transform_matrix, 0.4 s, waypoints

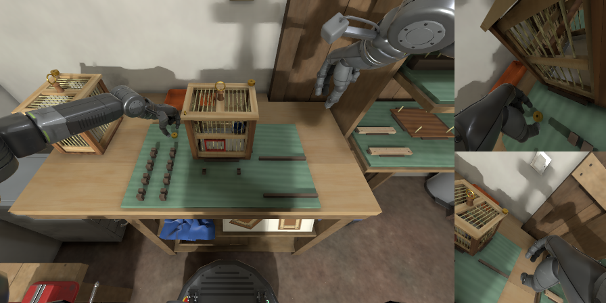R 459 -230 1128, 0 0 -100, 100 0 0, 30, tips 15 24 125, 24 69 125, 6 69 125, -10 40 66, -21 39 60. L 601 211 873, 0 0 -100, -87 50 0, 21, tips 15 -22 124, 15 -72 126, 6 -44 74, -10 -40 66, -22 -39 60. Base. Head 0 50. Camera 82 0 1396, 62 0 -78, 0 -100 0
right matrix: 0.001 1.000 0.002 0.459 1.000 -0.001 0.001 -0.230 0.001 0.002 -1.000 1.128; gripper: 0.030; thumb: 0.015 0.024 0.125; index: 0.024 0.069 0.125; middle: 0.006 0.069 0.125; ring: -0.010 0.040 0.066; little: -0.021 0.039 0.060
left matrix: -0.500 -0.866 -0.002 0.601 -0.866 0.500 -0.002 0.211 0.003 0.001 -1.000 0.873; gripper: 0.021; thumb: 0.015 -0.022 0.124; index: 0.015 -0.072 0.126; middle: 0.006 -0.044 0.074; ring: -0.010 -0.040 0.066; little: -0.022 -0.039 0.060
base: 0.000 0.000 0.000
head: 0.001 0.874

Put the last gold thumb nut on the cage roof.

right middle: 0.006 0.070 0.125
left matrix: -0.500 -0.866 -0.001 0.601 -0.866 0.500 -0.001 0.211 0.001 0.000 -1.000 0.849; ring: -0.010 -0.041 0.065
